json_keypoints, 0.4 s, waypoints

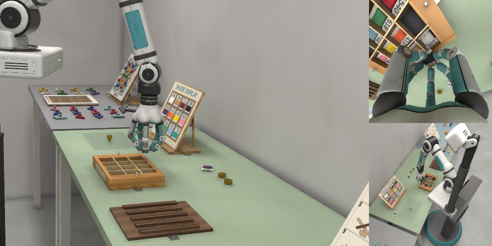R 500 -41 939, 0 1 -100, 97 23 0, 32, tips 0 -25 145, 23 -8 146, 13 20 145, -13 20 145, -23 -8 146. Base. Camera 557 -1706 1394, 4 98 -21, 100 -3 6
{"arm": {"points": [500.0, -42.1, 1059.5, 474.4, -47.4, 939.5, 525.4, -35.2, 939.5], "thumb": [0.0, -24.9, 144.8], "index": [22.5, -7.8, 145.5], "middle": [13.0, 20.0, 144.9], "ring": [-12.9, 20.1, 144.9], "little": [-22.7, -8.0, 145.9]}, "base": [0.0, 0.0, 0.000]}

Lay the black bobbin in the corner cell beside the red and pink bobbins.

{"arm": {"points": [513.5, -151.5, 1052.2, 490.6, -159.8, 932.2, 536.5, -143.7, 932.2], "thumb": [0.0, -24.7, 144.5], "index": [16.7, -6.6, 143.5], "middle": [12.6, 17.4, 143.8], "ring": [-12.5, 17.4, 143.8], "little": [-17.7, -6.7, 143.9]}}
